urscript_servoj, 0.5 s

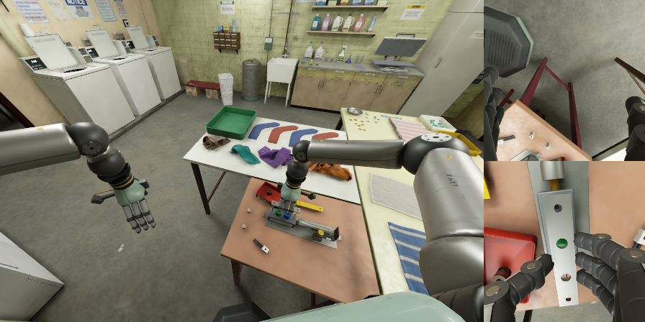R joints 88 47 -112 97 -68 0 -10, 499 -277 996, -6 3 -100, -87 50 7, 19, tips 0 -19 144, 23 18 147, 0 18 147, -23 19 146. L joints 112 50 -119 111 -74 8 -17, 497 284 1133, 1 0 -100, 97 26 1, 126, tips 0 76 145, 23 -74 147, 0 -74 147, -23 -74 147. Torso joints 924. Base. Camera 138 -13 1656, 72 -12 -69, -16 -99 0
servoj([1.5419, 0.8163, -1.9563, 1.6979, -1.1815, -0.0086, -0.1777]) # right
rq_move(216) # right
set_thumb([0.000, -0.019, 0.144]) # right
set_index([0.023, 0.018, 0.147]) # right
set_middle([0.000, 0.018, 0.147]) # right
set_ring([-0.023, 0.019, 0.146]) # right
servoj([1.9530, 0.8789, -2.0770, 1.9337, -1.2832, 0.1450, -0.2952]) # left
rq_move(0) # left
set_thumb([0.000, 0.076, 0.145]) # left
set_index([0.023, -0.074, 0.147]) # left
set_middle([0.000, -0.074, 0.147]) # left
set_ring([-0.023, -0.074, 0.147]) # left
set_torso([0.924])
set_base([0.000, 0.000, 0.0000])

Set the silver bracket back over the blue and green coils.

servoj([1.4825, 0.7922, -1.9700, 1.6420, -1.1292, -0.0321, -0.2164]) # right
rq_move(245) # right
set_thumb([0.000, -0.011, 0.142]) # right
set_index([0.023, 0.013, 0.146]) # right
set_middle([0.000, 0.012, 0.145]) # right
set_ring([-0.023, 0.015, 0.145]) # right
set_base([0.000, 0.000, -0.0002])
